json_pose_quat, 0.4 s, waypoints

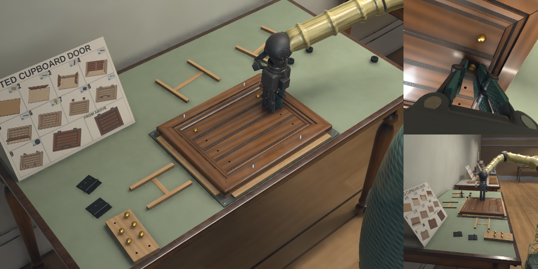R 583 -466 44, 0 0 -100, -45 -89 0, 24. Base. Camera 200 982 1361, 29 -65 -70, -91 -41 1
{"arm": {"position": [0.583, -0.466, 0.044], "rotation": [0.002, -0.972, 0.234, 0.001], "gripper": 0.024}, "base": [0.000, 0.000, 0.000]}

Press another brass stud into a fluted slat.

{"arm": {"position": [0.591, -0.436, 0.082], "rotation": [0.002, -0.971, 0.238, 0.001], "gripper": 0.026}, "base": [0.000, 0.000, 0.001]}
